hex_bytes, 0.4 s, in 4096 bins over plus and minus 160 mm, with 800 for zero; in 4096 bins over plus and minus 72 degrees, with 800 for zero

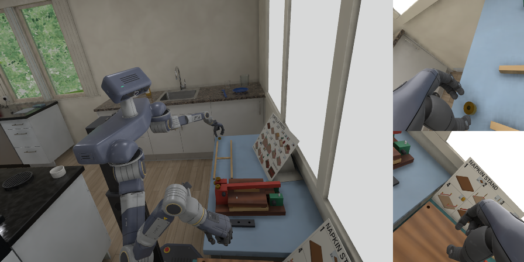R -6 644 495, 0 100 0, 100 0 4, 18, tips 15 24 125, 16 69 125, 7 44 74, -10 40 66, -22 39 59. L 79 840 1629, 1 100 0, -83 0 -56, 38, tips 15 -20 124, 24 -73 126, 6 -73 125, -10 -40 66, -22 -39 59. Base. Camera 887, -6 43 90, 99 13 0

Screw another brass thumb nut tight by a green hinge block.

800800800800800800D0D8008008008008008008008008008008008008008008008058018118008008009B6800800800800800800800800800800800800800800800800800800
